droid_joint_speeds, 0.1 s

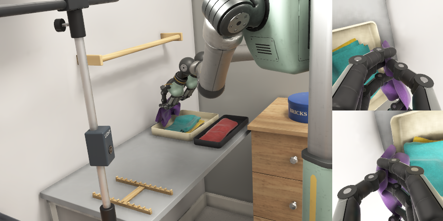R joints 51 -1 -33 43 -34 -43 -136, 793 12 899, 52 30 -80, -76 -25 -60, 0, tips 0 -12 143, 23 -7 143, 0 6 148, -23 -5 144. L joints 36 -11 -28 59 59 -63 162, 733 124 896, 52 29 -80, 82 11 57, 0, tips 0 8 144, 23 4 143, 0 -9 149, -23 7 143. Torso joints 818. Base. Camera -734 844 1393, 85 -42 -31, -47 -88 -9

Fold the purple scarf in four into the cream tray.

[-0.14, 0.10, 0.04, 0.30, -0.16, -0.17, 0.15, 1.00, 0.000, 0.000, 0.000, 0.000, 0.000, 0.000, 0.000, 0.000, 0.000, 0.000, 0.000, 0.000, -0.04, -0.03, -0.05, 0.05, 0.16, -0.13, -0.11, 1.00, 0.000, 0.000, 0.000, 0.000, 0.000, 0.000, 0.000, 0.000, 0.000, 0.000, 0.000, 0.000, 0.001, 0.000, 0.000, 0.00]
